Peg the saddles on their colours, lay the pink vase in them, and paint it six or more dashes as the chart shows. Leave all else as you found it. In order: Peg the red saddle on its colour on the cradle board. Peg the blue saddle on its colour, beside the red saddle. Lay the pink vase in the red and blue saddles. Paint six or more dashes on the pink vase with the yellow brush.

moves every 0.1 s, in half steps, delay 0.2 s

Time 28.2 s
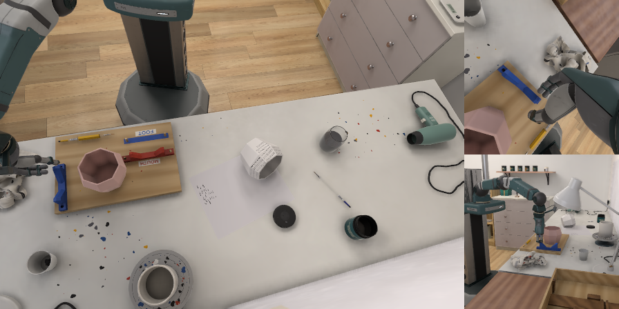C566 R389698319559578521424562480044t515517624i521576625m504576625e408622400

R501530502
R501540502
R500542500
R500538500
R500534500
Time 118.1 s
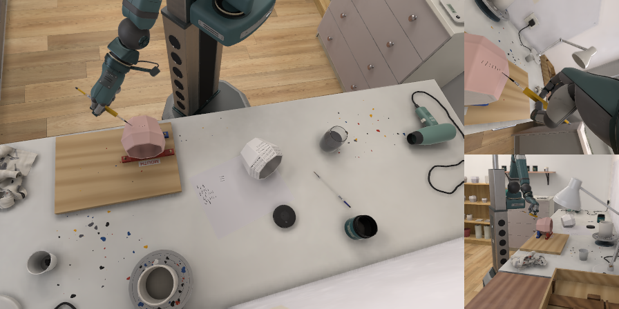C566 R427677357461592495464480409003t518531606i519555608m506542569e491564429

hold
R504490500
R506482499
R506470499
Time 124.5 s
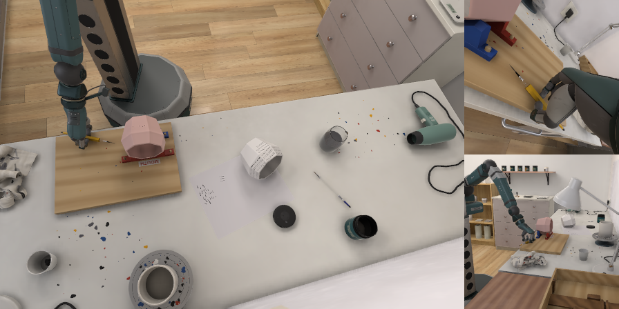C566 R403719351489599500500500400003t519530606i519555607m506542569e412596433

R503502501497472521500m500499502
R504502500497472521500
R504502500496476520500m500499502
R503502501497480517500
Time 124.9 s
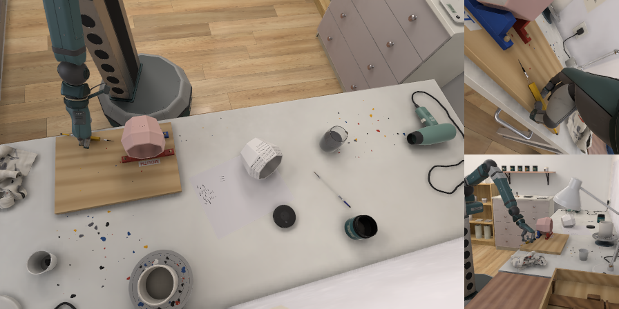C566 R402718351477597496517500402003t519530607i519555607m506541570e413596433

hold
hold
hold
R500502500500500500500t499501500i500499500
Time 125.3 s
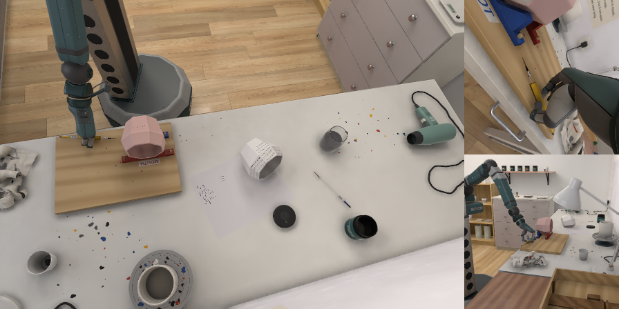C566 R403718351467594490531500405003t519530607i519556607m506540572e414596433

Rt501500500i500499500
Rt500498500i500502500
Rt500495500i500504500
Rt498489500i498515500m500501501
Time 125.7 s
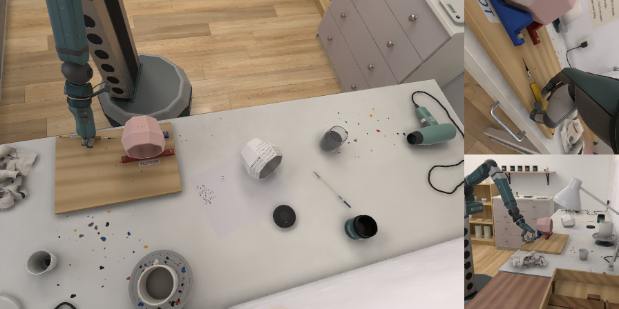C566 R403718351467594490531500405003t519530607i519556608m506540572e414596433

Rt498490500i498516499
Rt498497500i498510500m500503502
Rt499502500
R500490500
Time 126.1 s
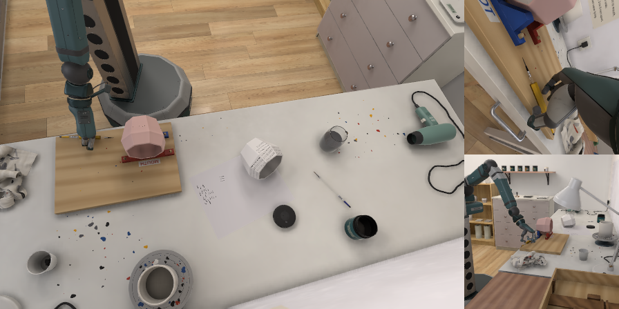C566 R403719351467594490531501405019t518520607i517568607m506541573e414596433

R500474500
R500456504
R502442513
R503432525
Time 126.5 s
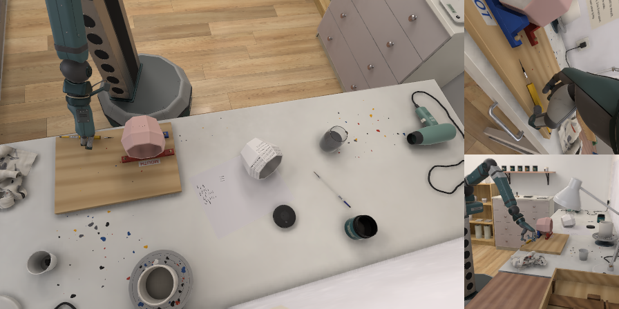C566 R403716351467594490531500405020t517522607i517572608m506543574e414595434

R506422535
R505422539
R505428539
R504442531
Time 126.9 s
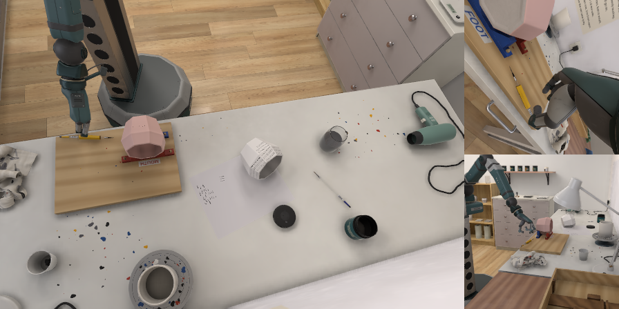C566 R403703355467594489531500405020t517522607i517572608m506543574e415584442

R503454525
R501470517
hold
R500496500
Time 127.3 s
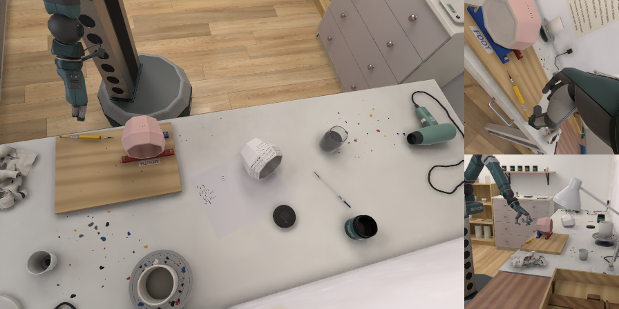C566 R404690362467594489531500405020t517522607i517572608m506543574e416573451

hold
R500500500
hold
hold
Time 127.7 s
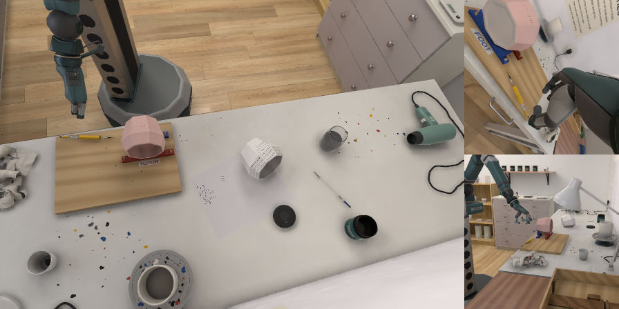C566 R404688363467594489531500405020t517522607i517572608m506543574e416572453

hold
hold
hold
hold
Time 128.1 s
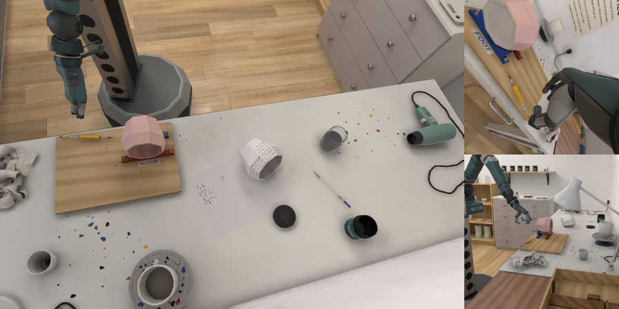C566 R404689363467594490531500405020t517522607i517572608m506543574e416572453

hold
hold
hold
hold
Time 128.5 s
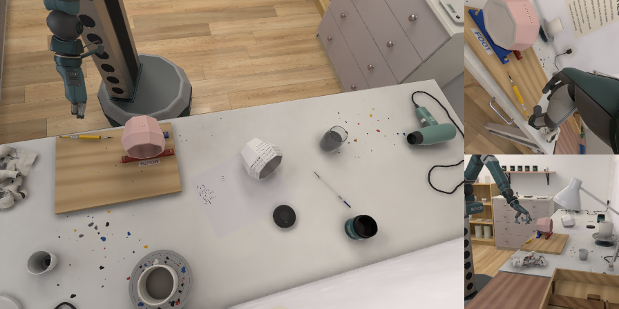C566 R404689363467594490531500405020t517522607i517572608m506543574e416572453

hold
hold
hold
hold
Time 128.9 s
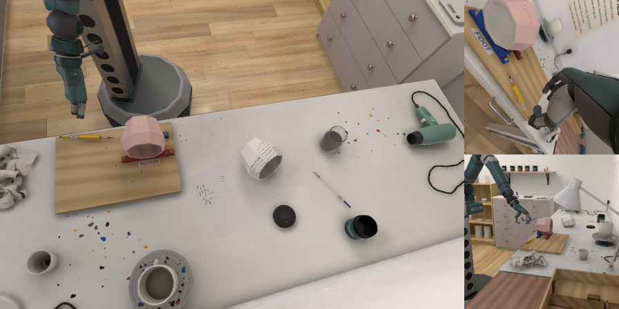C566 R404689363467594490531500405020t517522607i517572608m506543574e416572453

done
